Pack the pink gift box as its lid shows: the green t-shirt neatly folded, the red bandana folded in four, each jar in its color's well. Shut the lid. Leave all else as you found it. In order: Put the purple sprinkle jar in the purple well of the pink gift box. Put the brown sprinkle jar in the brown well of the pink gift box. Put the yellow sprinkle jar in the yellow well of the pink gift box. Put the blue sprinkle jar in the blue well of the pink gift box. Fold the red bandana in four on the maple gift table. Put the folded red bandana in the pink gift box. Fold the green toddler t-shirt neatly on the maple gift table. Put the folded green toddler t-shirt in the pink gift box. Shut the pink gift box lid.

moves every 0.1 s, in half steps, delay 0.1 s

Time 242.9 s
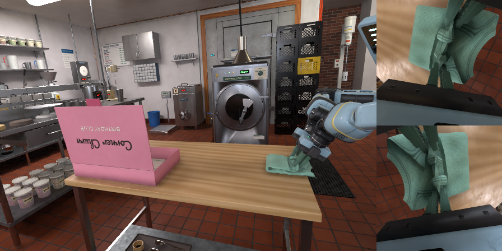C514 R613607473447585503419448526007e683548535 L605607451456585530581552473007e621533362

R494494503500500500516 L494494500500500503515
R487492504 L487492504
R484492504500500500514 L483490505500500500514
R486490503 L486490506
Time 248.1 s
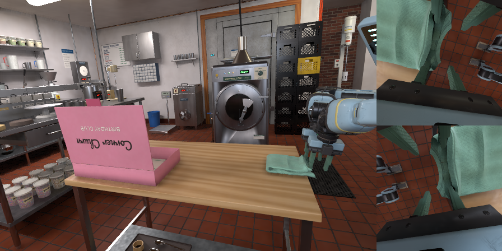C514 R632607466482598491406485531043e684547536 L624607443491598518594515469043e621532359

R520502495504500510500 L518502493504500510500
R516502496503500509500e506494506 L516502493504500507500
R509502497e503494503 L509502497501500504500
Re501496501
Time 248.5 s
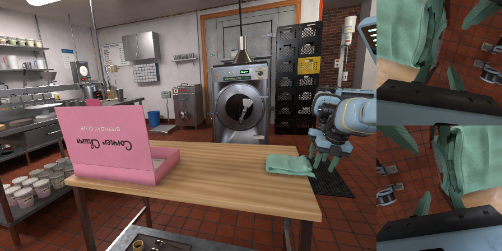C514 R635607465476597493407479531043e685546537 L628607442485597520593521469043e621531358

L500500500
hold
hold
hold
R501498501504500507509 L501498499503500509509
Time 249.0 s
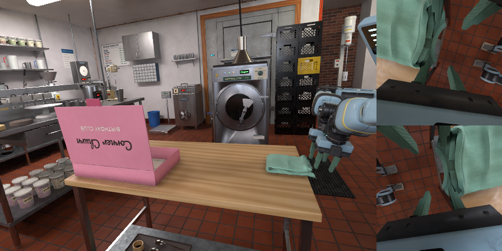C514 R635608465476597493407479531043e685545537 L628607442485597520593521469043e621531358

R503496500508500517518 L501496499505500517518
R506494500510502524500 L503494497507500524500
R507494501512502527508 L503494497508500528511
R506496503512502527500 L503496497508500531500e504482513
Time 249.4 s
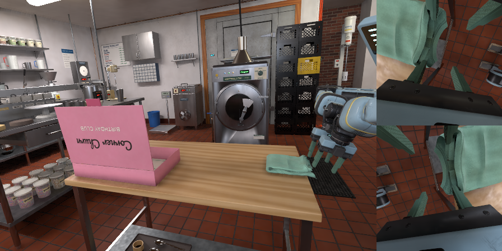C514 R636607465463593499411465530068e685544537 L628606441472593524589535470068e622529359

R503498500511502528510 L503498497508500531510
R500500503511502528500 L499498499508500528500
R499504504512502527509 L496502499508500528509
R494506503512502527500 L492506500508500528500
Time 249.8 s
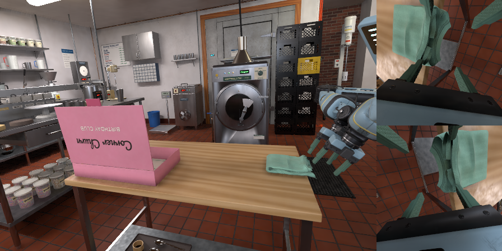C514 R637606466445583507421445527086e684545535 L628606441452583530579555473086e622528363

R493508504510502527509e487508487 L491510503508500528509
R493510507510502524500e489512489 L490510501507498527500
R491510506510500524503e489520486 L490510501507498524500
R491514506510502524500e487524487 L490512501507498524500
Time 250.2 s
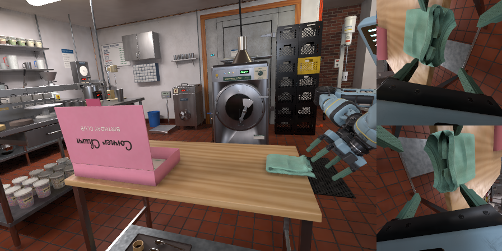C514 R635608467430570514434429523101e681548533 L626608441436569534566572477098e621532368

R491516506510502524500 L490518501505500523505
R491516506510502521500 L489518503505500523500
R491518506508502520504 L487516501505498523500
R489516506506502514500 L486514503505498517500
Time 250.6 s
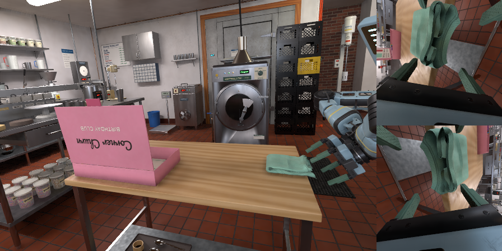C514 R633611468419556519447417518105e679554530 L624611442426556537553583481103e621538375

R486512506504502510500 L484512504503500511500
R482506507 L482506507e503500509
R477502508500500503500 L477502508499500501503
R472500511 L470500510
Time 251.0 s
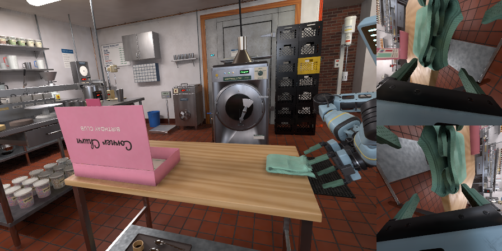C514 R630614469416550521453414517105e678556529 L620613443422550538547587483103e621539376

R467500512e503486506 L467502510
R467500512 L469500511
R470500512 L469500511
R474500511 L473500510
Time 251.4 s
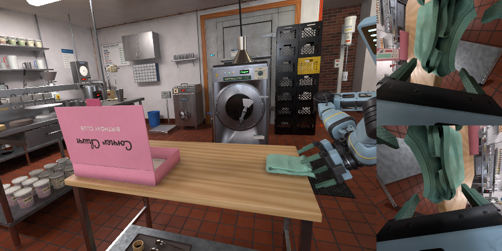C514 R622614472416550521453413517105e679554530 L613614446422550537547587482106e621539374

R480500508 L479500507
R489500503
hold
hold
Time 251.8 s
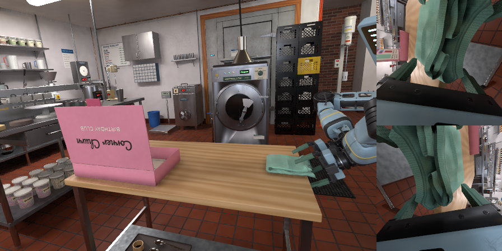C514 R619614473416550521453413517105e679554530 L610614446422550537547587483106e621539373

hold
R494498503 L494498503e501494501
R490496504500500500493 L489494506500500500492e503492503
R491494503 L491492503e501494499
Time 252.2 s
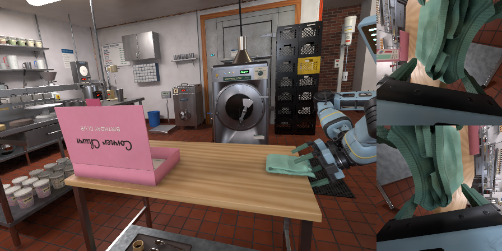C514 R618613473416550521453413517104e680553530 L609613447422550537547587483104e621538374

R500492500500500500486 L499494499501500499487e501496499
R501486499 L503488497
R504484499500500500493 L504486499500500500492
R506484497 L506484500
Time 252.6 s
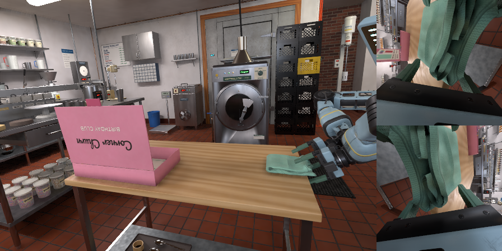C514 R618611473416550521453413517083e680552531 L609612447422550537548586483084e621536373

R507486499500500500492 L506476500501500501491
R507484499 L509472497
R506484497500500500493 L506480497500500503492
R503488497 L504490499
